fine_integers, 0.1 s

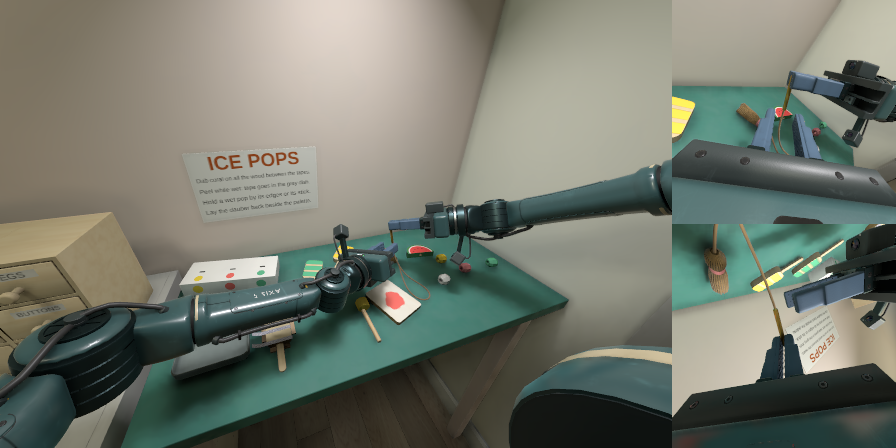R 508 -353 133, 68 68 -28, -64 73 23, 4. L 482 -321 89, 46 -88 -10, -82 -47 33, 26. Base. Camera 114 -35 400, 81 -33 -48, -38 -92 0
50779,-35280,13268,-5199,18457,7040,444,48242,-32054,8856,17177,-6751,12588,2574,0,0,0

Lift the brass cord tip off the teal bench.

51039,-34897,13397,-5740,18218,7074,0,48215,-32028,8877,17170,-6752,12585,2574,-18,-4,-1
